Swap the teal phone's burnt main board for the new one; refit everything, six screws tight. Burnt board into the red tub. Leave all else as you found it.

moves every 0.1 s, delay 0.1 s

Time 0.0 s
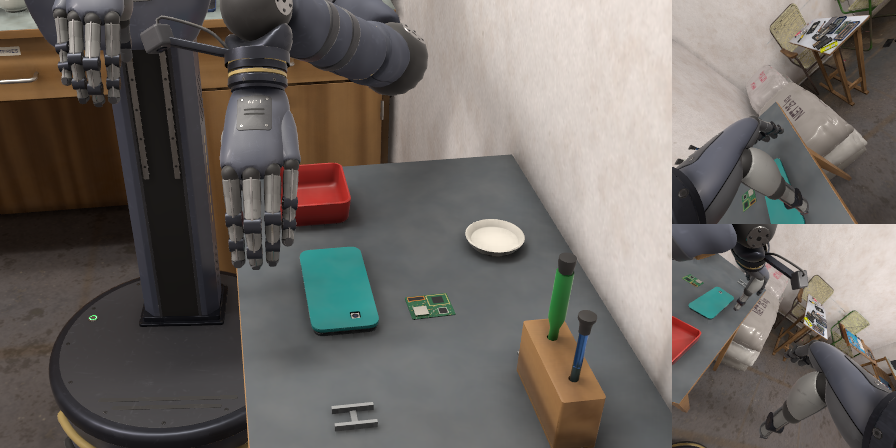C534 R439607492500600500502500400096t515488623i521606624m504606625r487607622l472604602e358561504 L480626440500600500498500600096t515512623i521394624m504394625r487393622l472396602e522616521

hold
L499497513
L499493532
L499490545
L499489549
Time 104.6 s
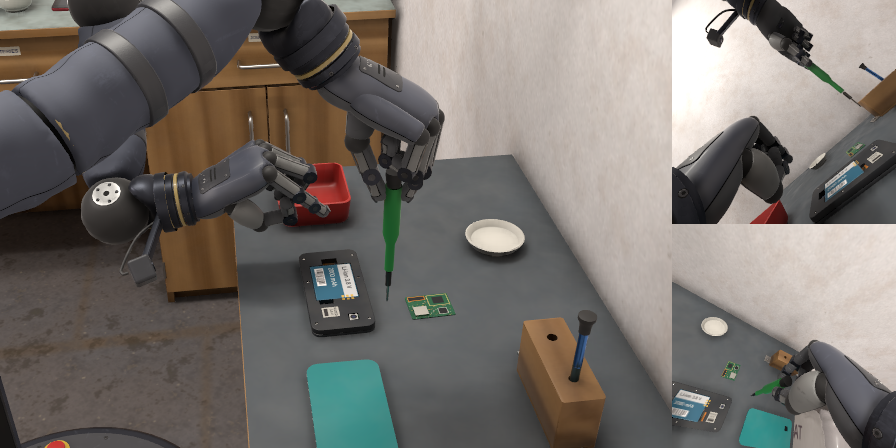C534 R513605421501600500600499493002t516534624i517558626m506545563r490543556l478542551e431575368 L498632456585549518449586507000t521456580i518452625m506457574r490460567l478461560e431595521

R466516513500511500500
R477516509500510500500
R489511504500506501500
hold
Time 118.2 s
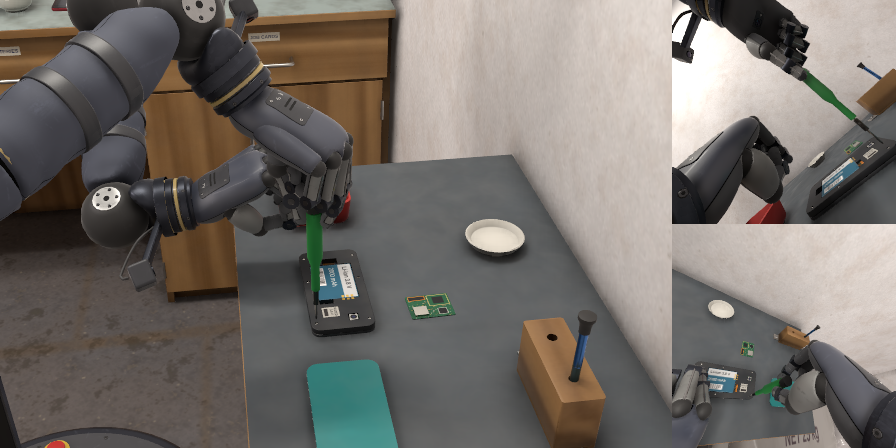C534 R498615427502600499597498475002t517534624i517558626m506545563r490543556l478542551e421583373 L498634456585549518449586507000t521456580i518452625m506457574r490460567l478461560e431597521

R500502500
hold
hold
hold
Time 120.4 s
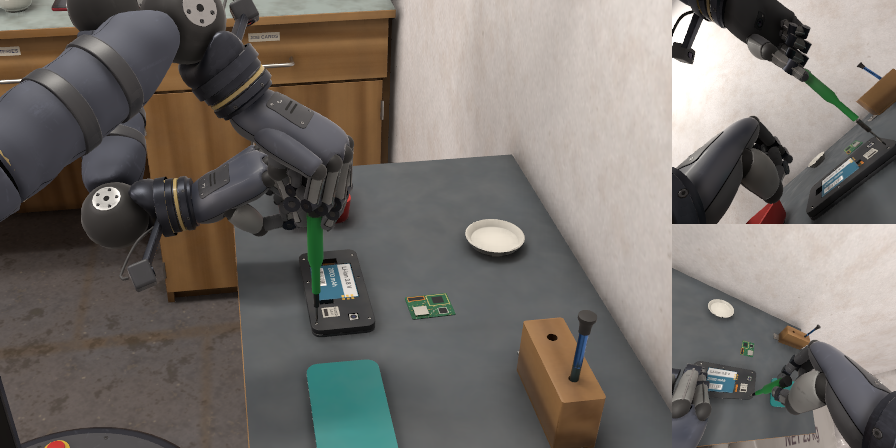C534 R498616427502600499597498475002t517534624i517558626m506545563r490543556l478542551e420583373 L498634456585549518449586507000t521456580i518452625m506457574r490460567l478461560e431597521

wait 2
R499500500
R499501500
R500502500
R500502500
R500502500
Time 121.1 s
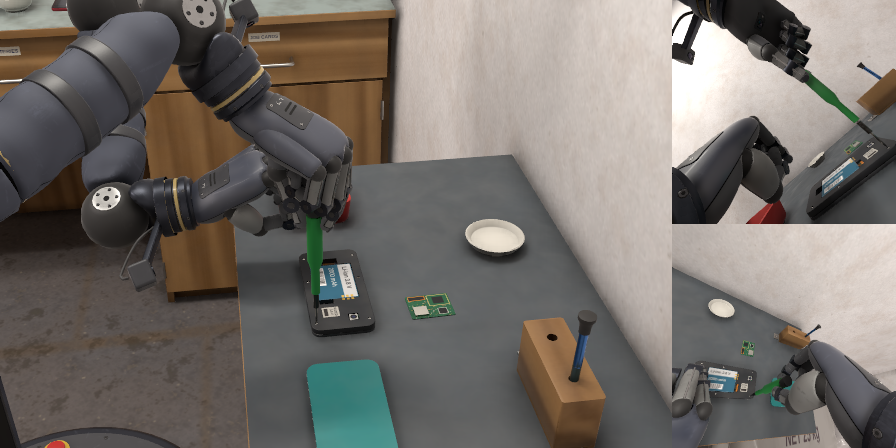C534 R498617427502600499597497475002t517534624i517558626m506545563r490543556l478542551e420583373 L498634456585549518449586507000t521456580i518452625m506457574r490460567l478461560e431597521

hold
hold
hold
R500499500
R500497501
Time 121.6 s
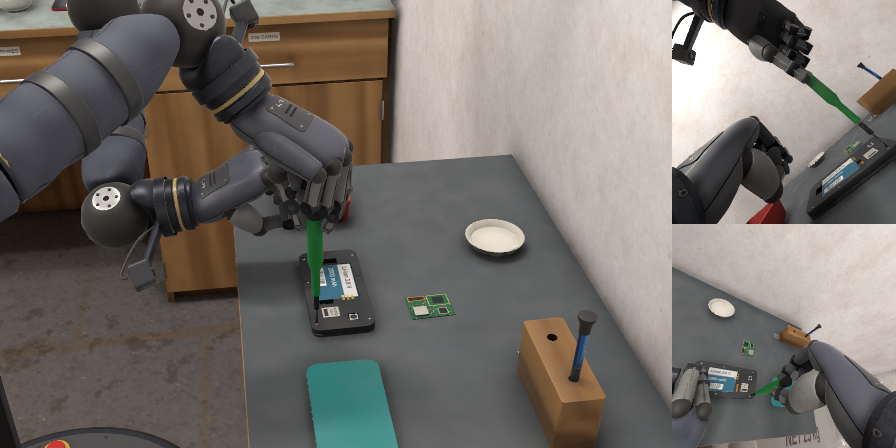C534 R498617427502600499597498475002t517534624i517558626m506545563r490543556l478542551e420583373 L498634456585549518449586507000t521456580i518452625m506457574r490460567l478461560e431597521

R500498501
R500500500
R500502500
R500502500
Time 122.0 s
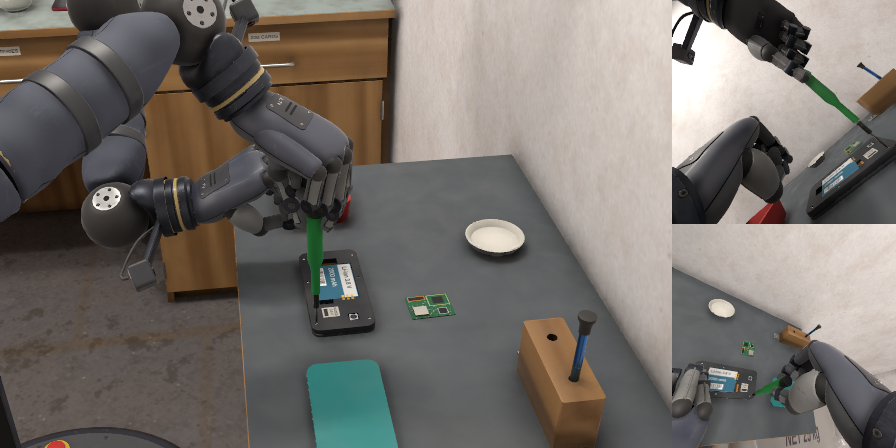C534 R498617427502600499597498475002t517534624i517558626m506545563r490543556l478542551e420583373 L498634456585549518449586507000t521456580i518452625m506457574r490460567l478461560e431597521

hold
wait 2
R500499500
R499498500
hold
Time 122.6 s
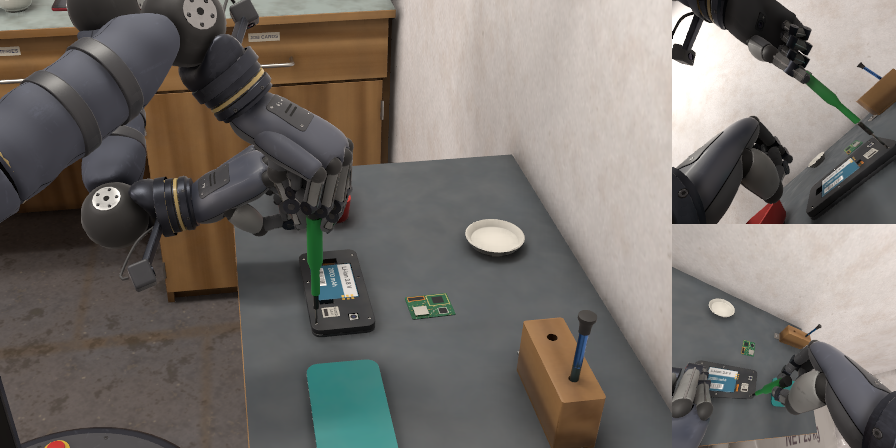C534 R498617427502600499597498475002t517534624i517558626m506545563r490543556l478542551e420583373 L498634456585549518449586507000t521456580i518452625m506457574r490460567l478461560e431597521

R500500500
R500501500
R500502500
hold
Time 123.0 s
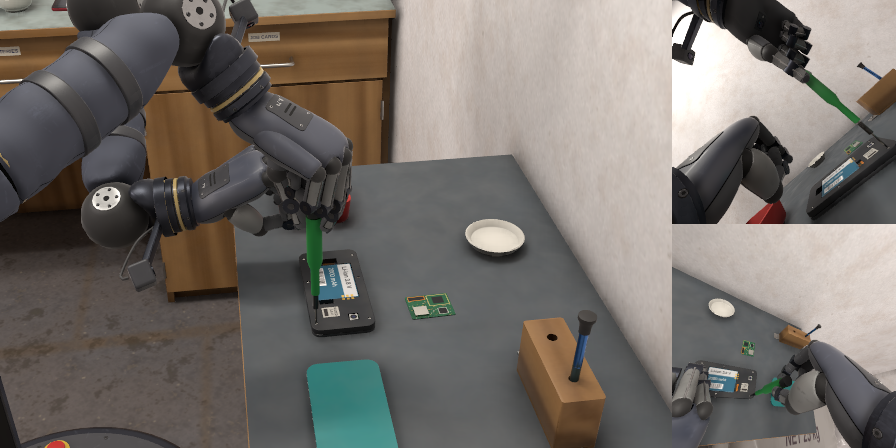C534 R498617427502600499597498475002t517534624i517558626m506545563r490543556l478542551e420583373 L498634456585549518449586507000t521456580i518452625m506457574r490460567l478461560e431597521

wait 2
R500499500
R501498500
hold
R500500500
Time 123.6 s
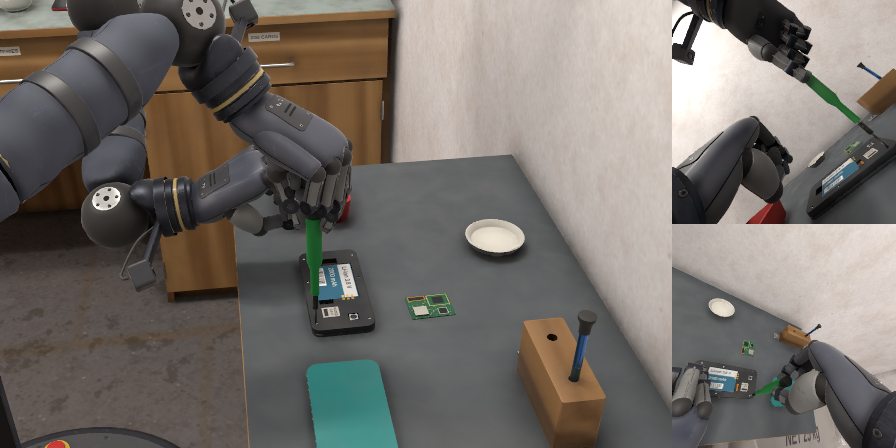C534 R498617427502600499597498475002t517534624i517558626m506545563r490543556l478542551e420583373 L498634456585549518449586507000t521456580i518452625m506457574r490460567l478461560e431597521

R500501500
R500502500
hold
hold
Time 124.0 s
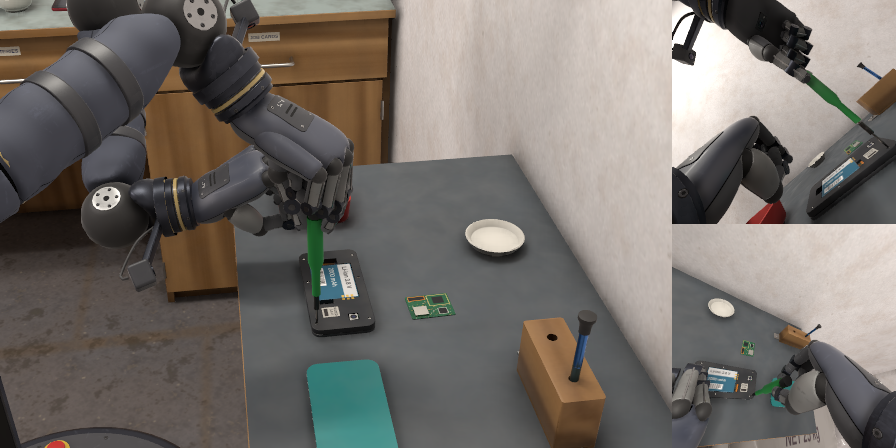C534 R498617427502600499597497475002t517534624i517558626m506545563r490543556l478542551e420583373 L498634456585549518449586507000t521456580i518452625m506457574r490460567l478461560e431597521

hold
R499499501
R499498501e503499498
hold
R500500500
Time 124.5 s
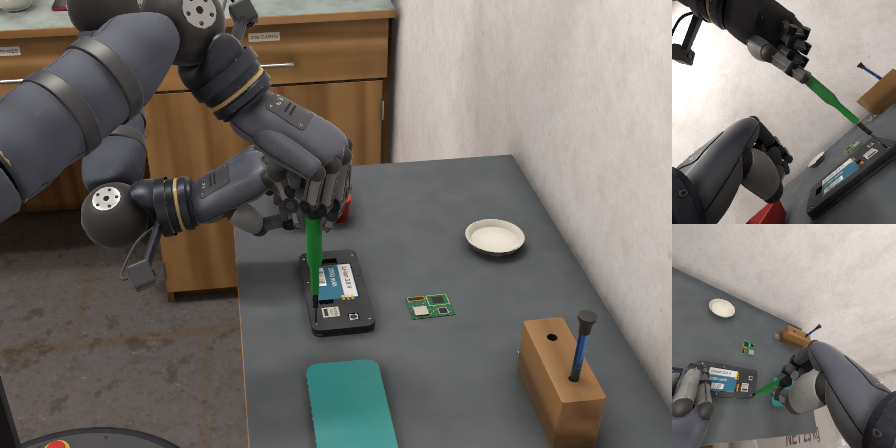C534 R498617427502600499597498475002t517534624i517558626m506545563r490543556l478542551e420583373 L498634456585549518449586507000t521456580i518452625m506457574r490460567l478461560e431597521

R500501500
R500502500
hold
hold
hold
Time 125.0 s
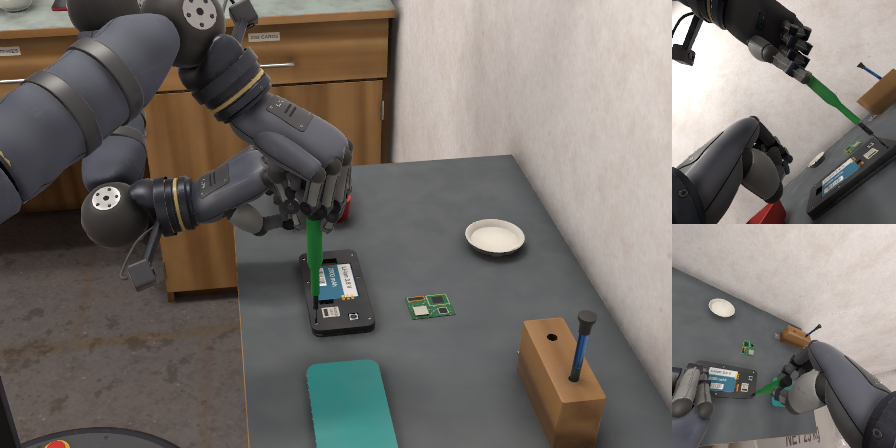C534 R498617427502600499597497475002t517534624i517558626m506545563r490543556l478542551e421583373 L498634456585549518449586507000t521456580i518452625m506457574r490460567l478461560e431597521

R500499500
R500498500
hold
R501500500
R500501500
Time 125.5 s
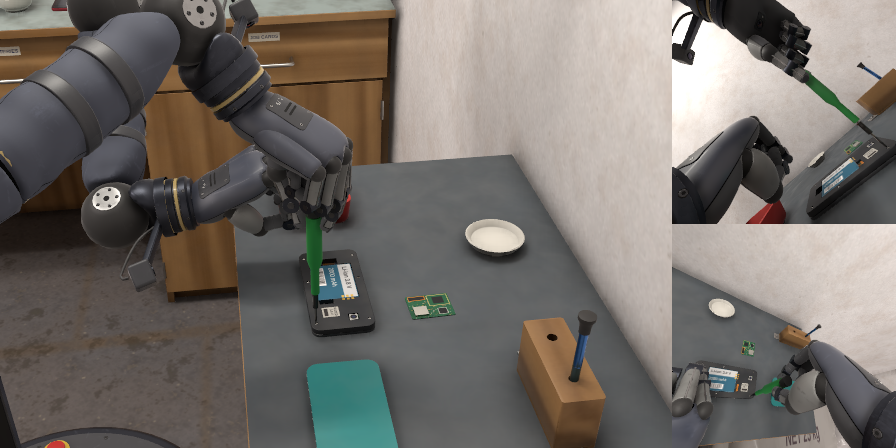C534 R498617427502600499597498475002t517534624i517558626m506545563r490543556l478542551e421583373 L498634456585549518449586507000t521456580i518452625m506457574r490460567l478461560e431597521

R500501500
R500501500
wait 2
R500499500
R500498500
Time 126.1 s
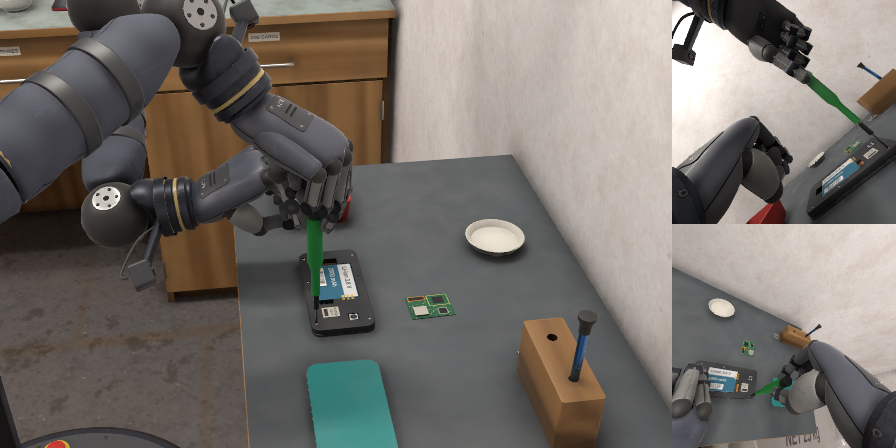C534 R498617427502600499597498475002t517534624i517558626m506545563r490543556l478542551e421583373 L498634456585549518449586507000t521456580i518452625m506457574r490460567l478461560e431597521

hold
R500500500
R500501500
R500502500
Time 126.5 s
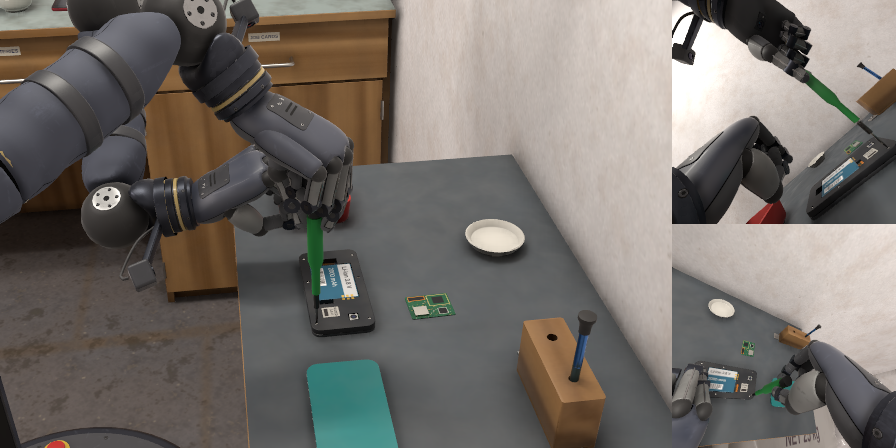C534 R498617427502600499597498475002t517534624i517558626m506545563r490543556l478542551e421583373 L498634456585549518449586507000t521456580i518452625m506457574r490460567l478461560e431597521

hold
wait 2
R499499500
R499498500
hold
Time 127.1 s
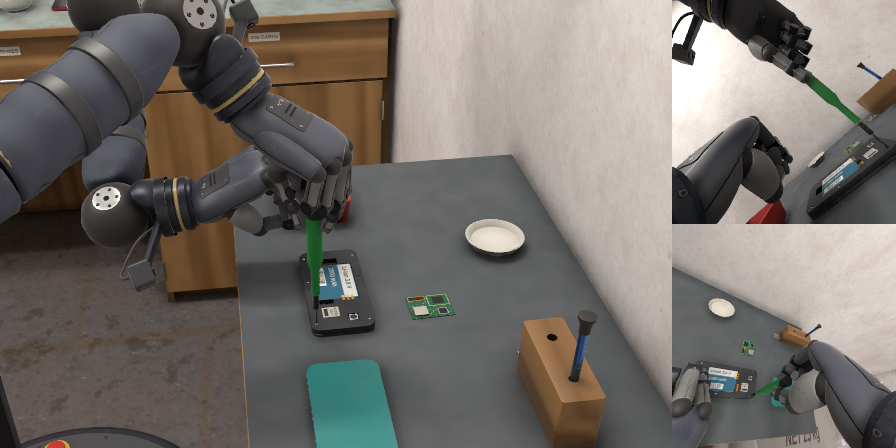C534 R498617427502600499597498475002t517534624i517558626m506545563r490543556l478542551e421583373 L498634456585549518449586507000t521456580i518452625m506457574r490460567l478461560e431597521

R500500500
R500501500
R500502500
hold
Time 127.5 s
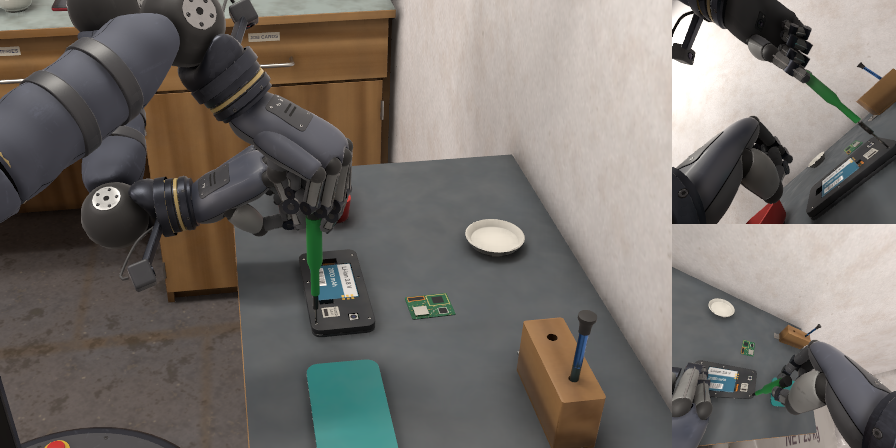C534 R498617427502600499597498475002t517534624i517558626m506545563r490543556l478542551e420583373 L498634456585549518449586507000t521456580i518452625m506457574r490460567l478461560e431597521

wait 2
R500499501
R500498501
hold
R501500500
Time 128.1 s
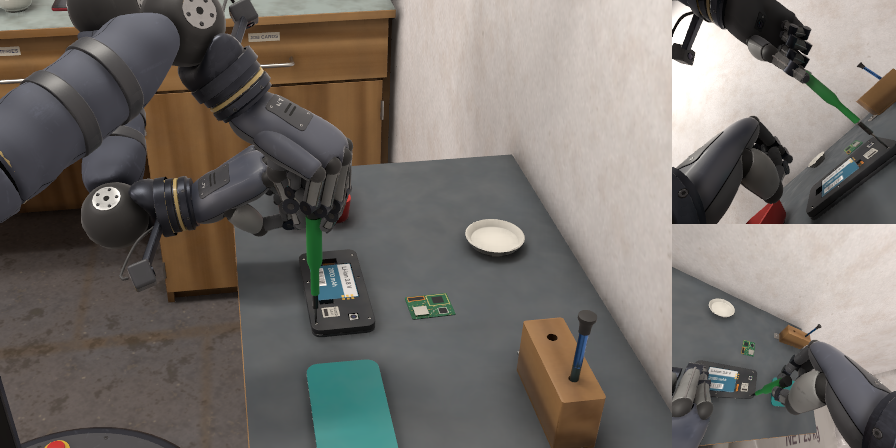C534 R498617427502600499597498475002t517534624i517558626m506545563r490543556l478542551e421583373 L498634456585549518449586507000t521456580i518452625m506457574r490460567l478461560e431597521

R500501500
R500502500
hold
hold
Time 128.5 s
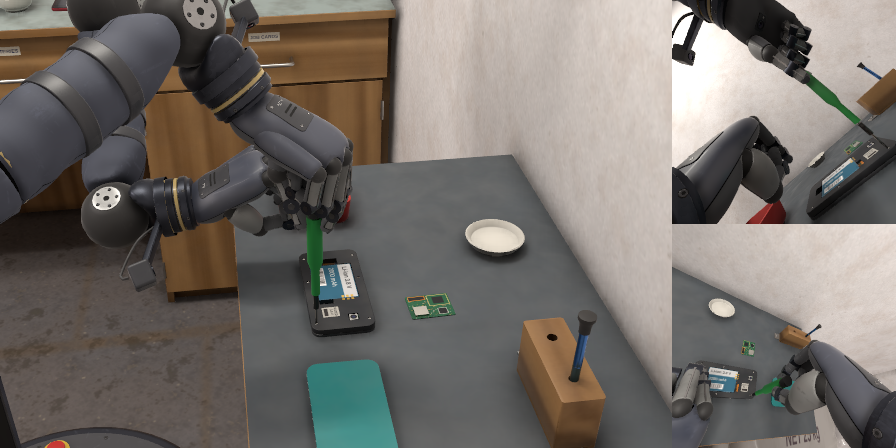C534 R498617427502600499597497475002t517534624i517558626m506545563r490543556l478542551e421583373 L498634456585549518449586507000t521456580i518452625m506457574r490460567l478461560e431597521

hold
R500499500
R500498500
hold
R500500500
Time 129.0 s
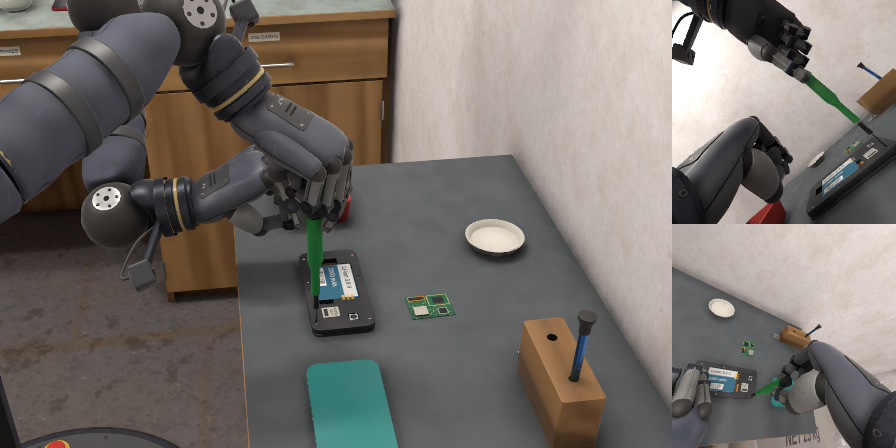C534 R498617427502600499597498475002t517534624i517558626m506545563r490543556l478542551e421583373 L498634456585549518449586507000t521456580i518452625m506457574r490460567l478461560e431597521

R500501500
R500502500
hold
hold
hold
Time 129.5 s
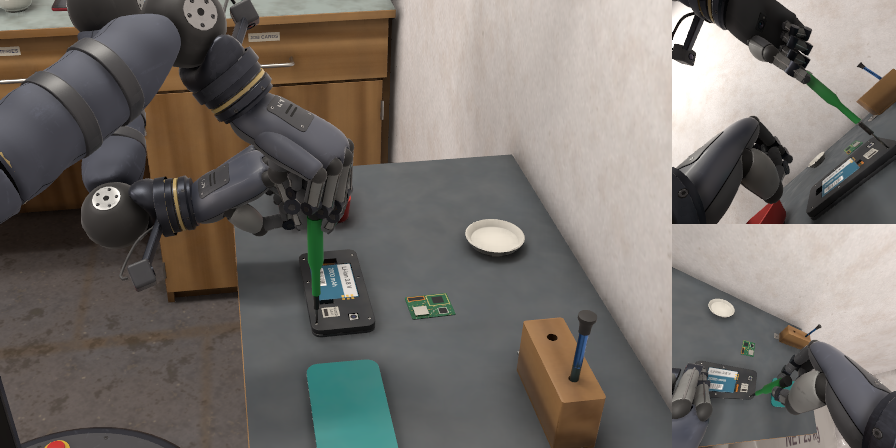C534 R498617427502600499597497475002t517534624i517558626m506545563r490543556l478542551e421583373 L498634456585549518449586507000t521456580i518452625m506457574r490460567l478461560e431597521

R500499500
R500498500
hold
R500500500
R500501500
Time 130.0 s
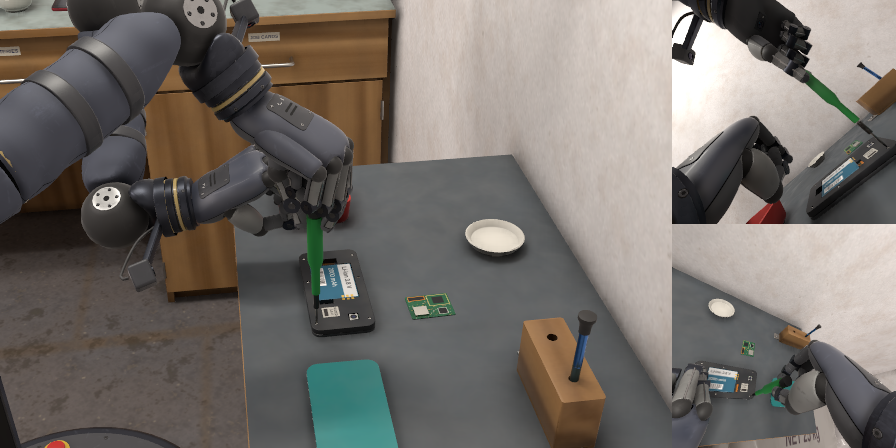C534 R498617427502600499597498475002t517534624i517558626m506545563r490543556l478542551e421583373 L498634456585549518449586507000t521456580i518452625m506457574r490460567l478461560e431597521

R500502500
hold
hold
hold
R499499501
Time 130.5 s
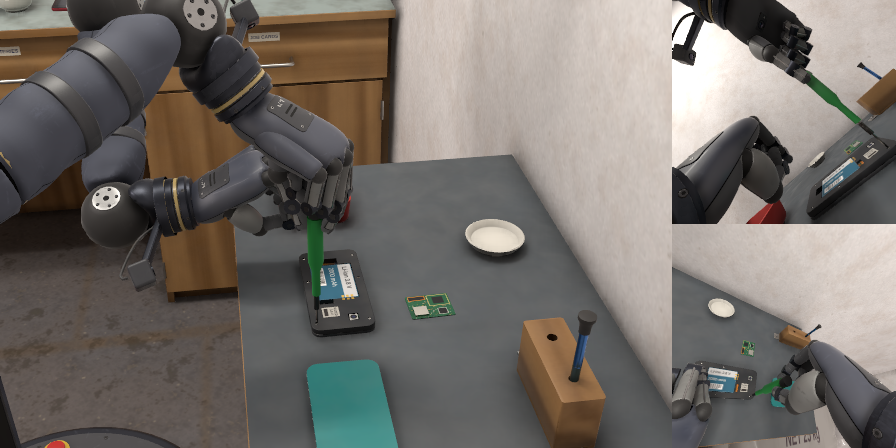C534 R498617427502600499597497475002t517534624i517558626m506545563r490543556l478542551e420583373 L498634456585549518449586507000t521456580i518452625m506457574r490460567l478461560e431597521

R499498501
hold
R500500500
R500501500
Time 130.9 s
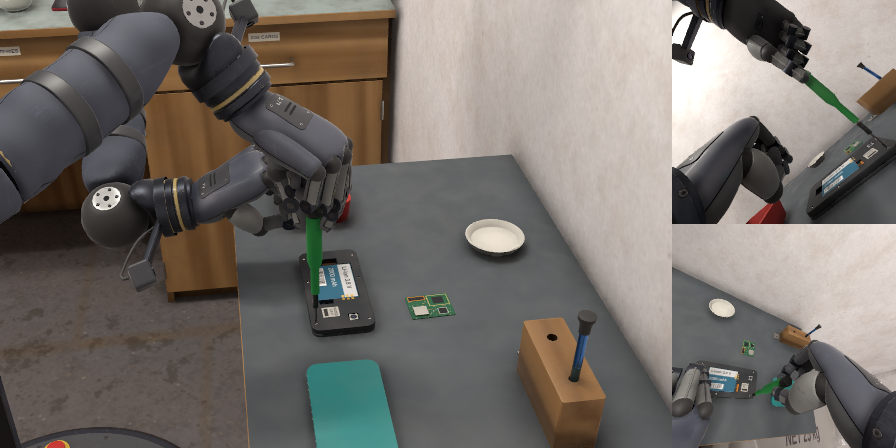C534 R498617427502600499597498475002t517534624i517558626m506545563r490543556l478542551e421583373 L498634456585549518449586507000t521456580i518452625m506457574r490460567l478461560e431597521

R500502500
hold
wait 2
R500499500
R500498499
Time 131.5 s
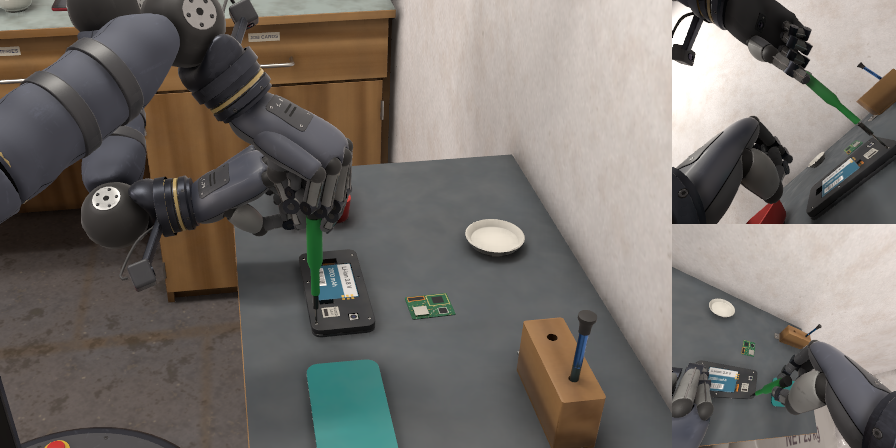C534 R498617427502600499597497475002t517534624i517558626m506545563r490543556l478542551e420584373 L498634456585549518449586507000t521456580i518452625m506457574r490460567l478461560e431597521

hold
R500500500
R500501501
R500502501
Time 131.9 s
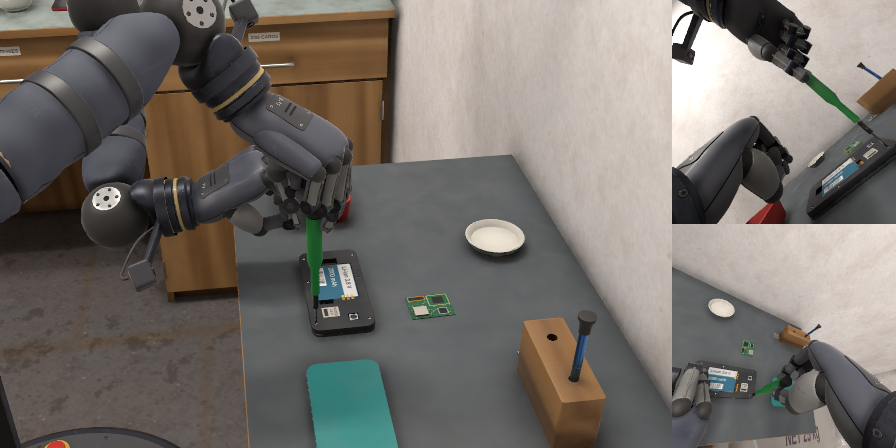C534 R498617427502600499597498475002t517534624i517558626m506545563r490543556l478542551e420583373 L498634456585549518449586507000t521456580i518452625m506457574r490460567l478461560e431597521

hold
hold
hold
R500499499
R500498499
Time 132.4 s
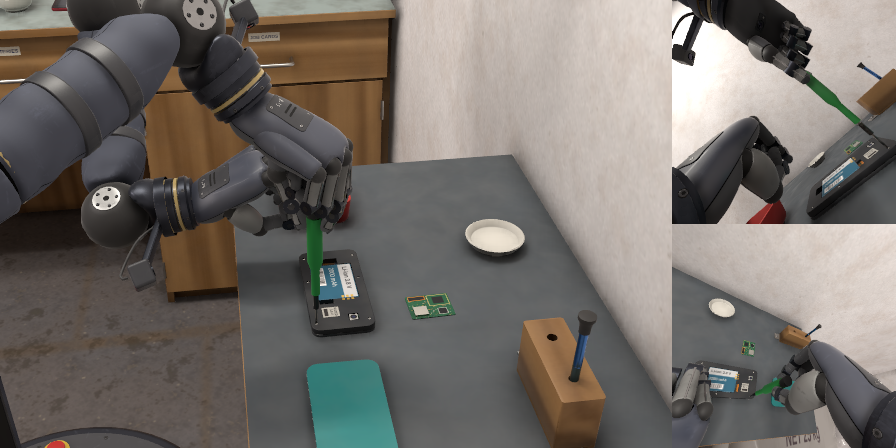C534 R498617427502600499597498475002t517534624i517558626m506545563r490543556l478542551e420583373 L498634456585549518449586507000t521456580i518452625m506457574r490460567l478461560e431597521

hold
R500500500
R500501500
R500502500
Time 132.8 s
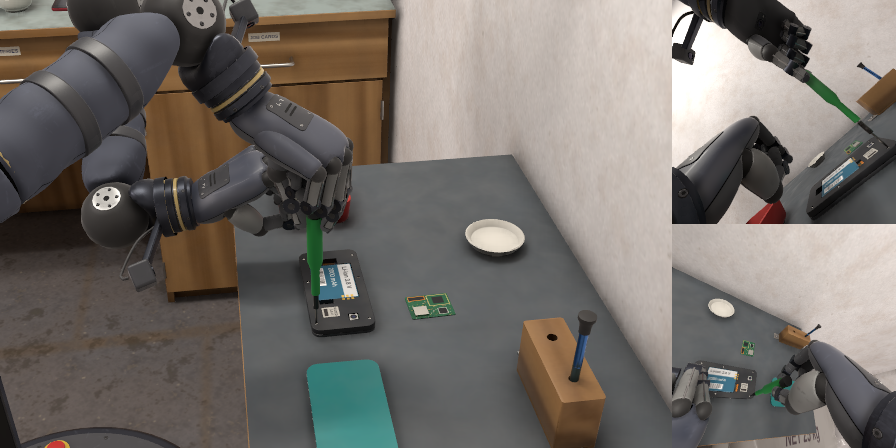C534 R498617427502600499597498475002t517534624i517558626m506545563r490543556l478542551e420583373 L498634456585549518449586507000t521456580i518452625m506457574r490460567l478461560e431597521

hold
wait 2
R500499500
R500498500
hold
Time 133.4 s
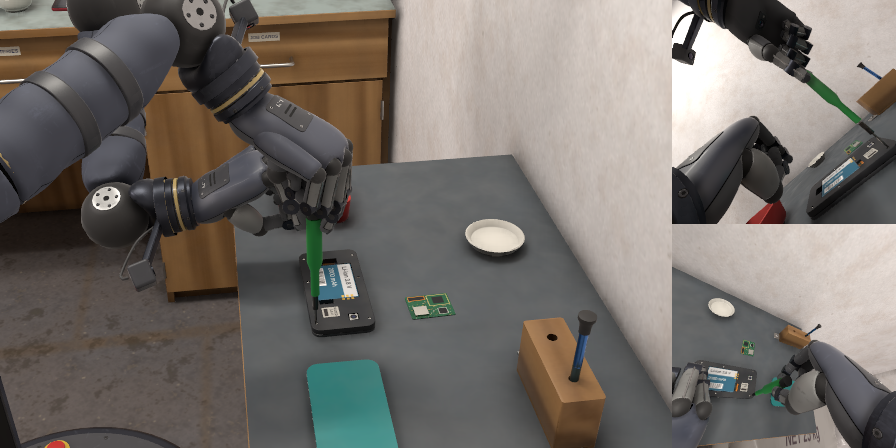C534 R498617427502600499597498475002t517534624i517558626m506545563r490543556l478542551e420583373 L498634456585549518449586507000t521456580i518452625m506457574r490460567l478461560e431597521

R500500500
R500501500
R500502500
hold
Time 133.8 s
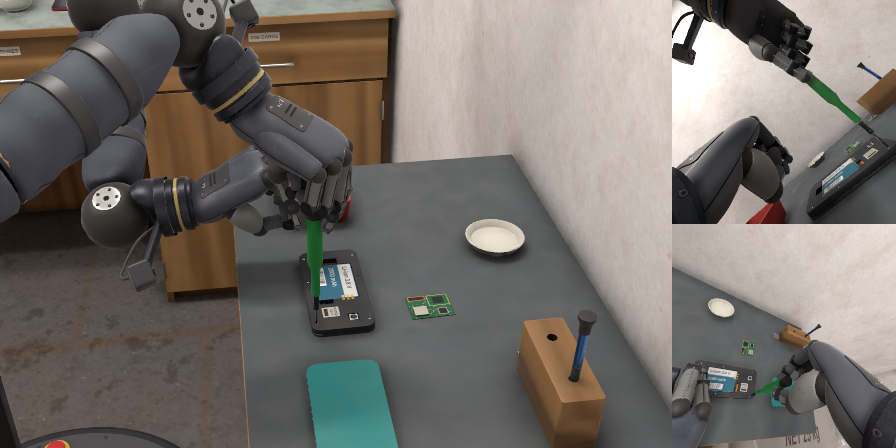C534 R498617427502600499597497475002t517534624i517558626m506545563r490543556l478542551e420583373 L498634456585549518449586507000t521456580i518452625m506457574r490460567l478461560e431597521

Rt503527488i505471485
hold
hold
R500498501
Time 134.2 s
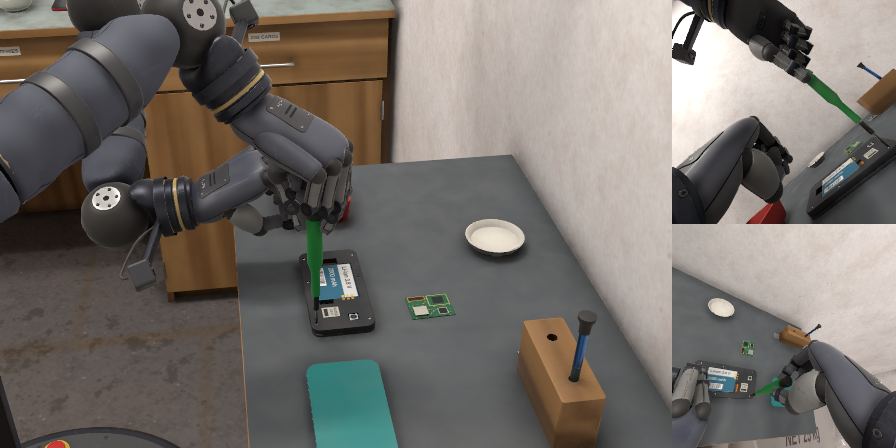C534 R498617427502600499597498475002t516534624i516558625m506545563r490543556l478542551e420583373 L498634456585549518449586507000t521456580i518452625m506457574r490460567l478461560e431597521

R500495501
R500496500
R500500500
hold
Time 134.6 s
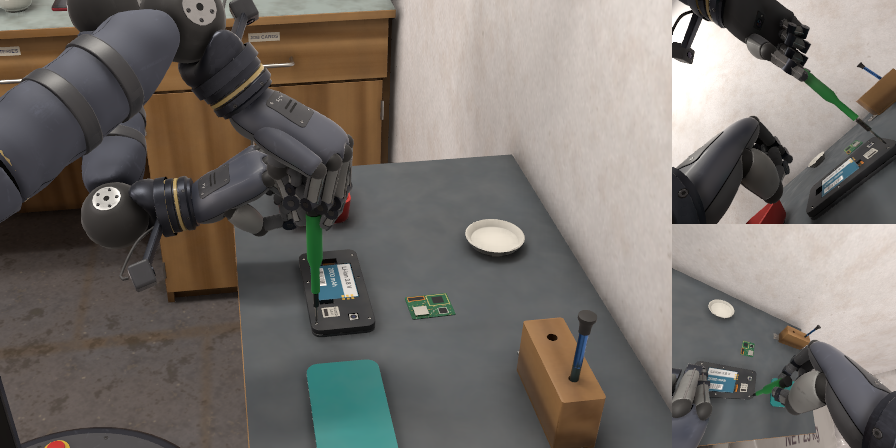C534 R498616427502600499597498475002t516534624i516558625m506545563r490543556l478542551e421583373 L498634456585549518449586507000t521456580i518452625m506457574r490460567l478461560e431597521

R500502500
hold
hold
hold
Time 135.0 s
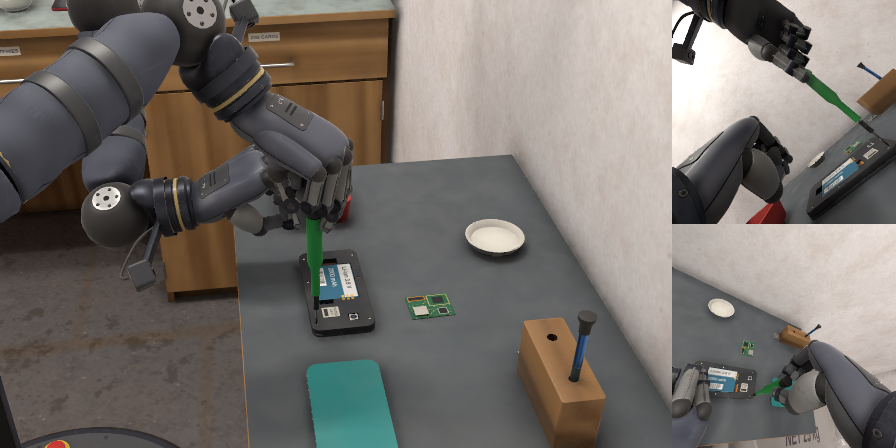C534 R498617427502600499597498475002t516534624i516558625m506545563r490543556l478542551e420584373 L498634456585549518449586507000t521456580i518452625m506457574r490460567l478461560e431597521

R500498501
R500497502
R500497502
hold
R500500500
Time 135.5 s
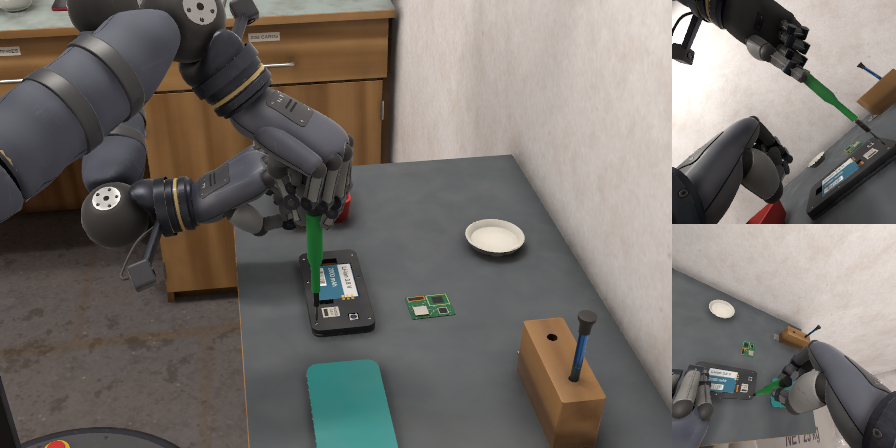C534 R498616427502600499597498475002t516534624i516558625m506545563r490543556l478542551e421584373 L498634456585549518449586507000t521456580i518452625m506457574r490460567l478461560e431597521

hold
R499501500t502528488
hold
hold
R500500500
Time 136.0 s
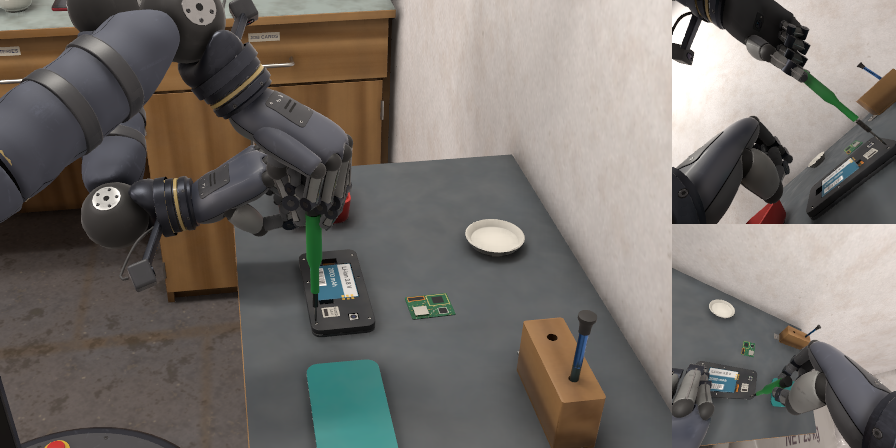C534 R498616427502600499597497475002t516534624i516558625m506545563r490543556l478542551e421584373 L498634456585549518449586507000t521456580i518452625m506457574r490460567l478461560e431597521

R500501500
hold
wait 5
R500499500
R500498500
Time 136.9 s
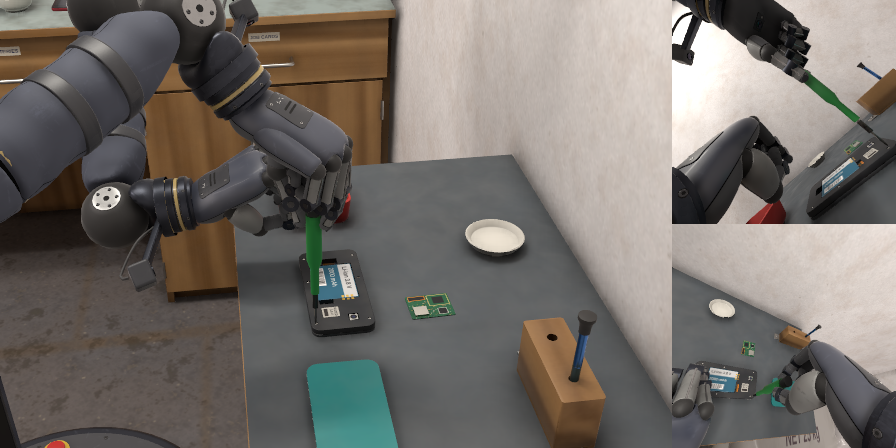C534 R498616427502600499597498475002t515534624i516558625m506545563r490543556l478542551e420584373 L498634456585549518449586507000t521456580i518452625m506457574r490460567l478461560e431597521

hold
hold
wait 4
R500501500
hold
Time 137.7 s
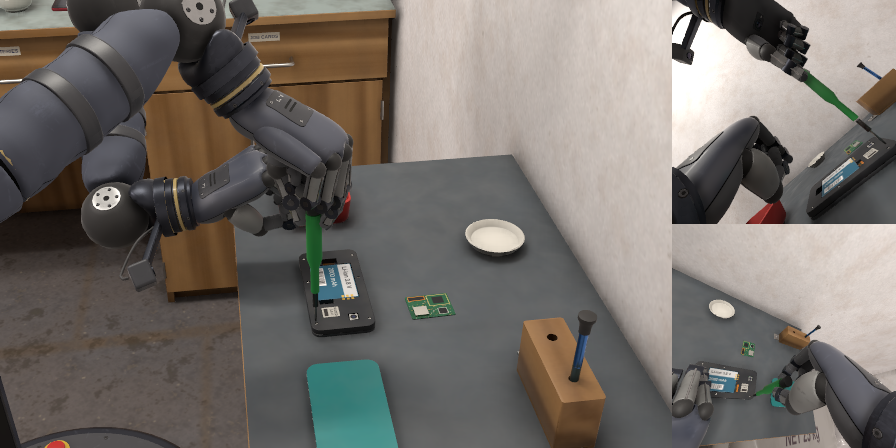C534 R498616427502600499597497475002t515534624i516558625m506545563r490543556l478542551e421584373 L498634456585549518449586507000t521456580i518452625m506457574r490460567l478461560e431597521

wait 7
R500499500
R500498500
hold
hold
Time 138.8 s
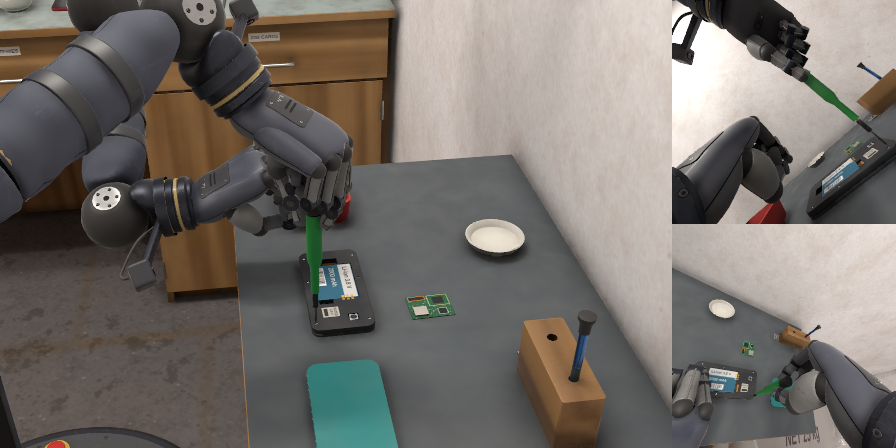C534 R498616427502600499597498475002t515534624i516558625m506545563r490543556l478542551e421584373 L498634456585549518449586507000t521456580i518452625m506457574r490460567l478461560e431597521

hold
R500501501
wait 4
R500501500
hold
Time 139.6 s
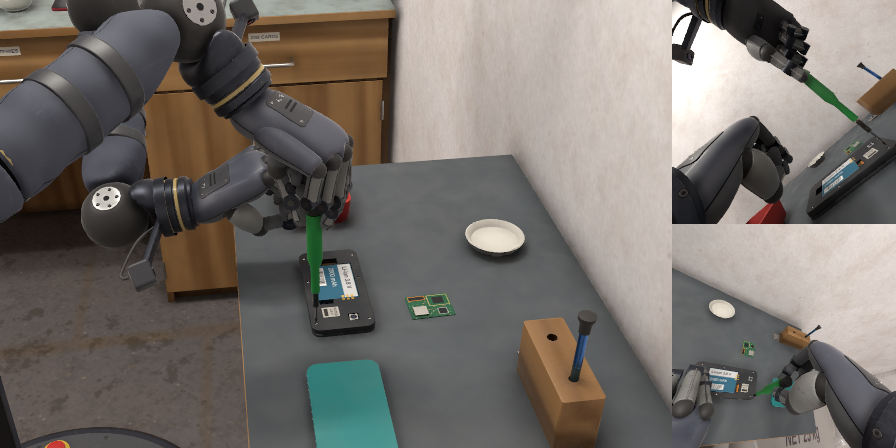C534 R498616428502600499597498475002t515534624i516558625m506545563r490543556l478542551e421584374 L498634456585549518449586507000t521456580i518452625m506457574r490460567l478461560e431597521

hold
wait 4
R500498500
hold
R500498500
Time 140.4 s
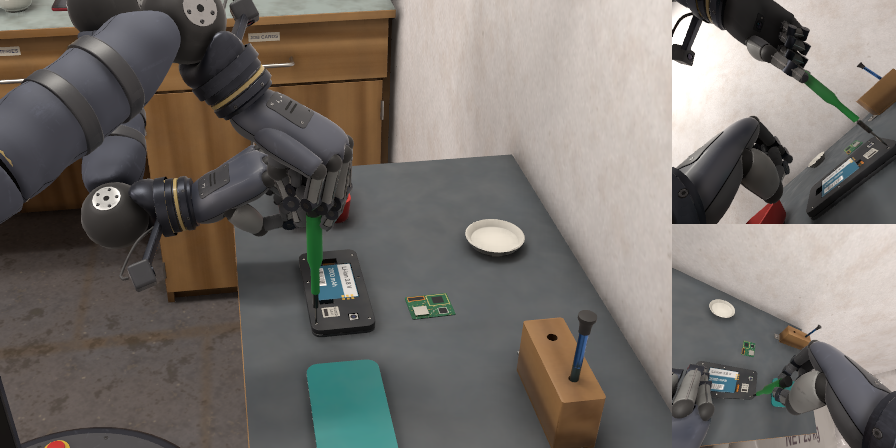C534 R498616428502600499597498475002t515534624i516558625m506545563r490543556l478542551e421584374 L498634456585549518449586507000t521456580i518452625m506457574r490460567l478461560e431597521

hold
R500500500
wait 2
R499501500
hold
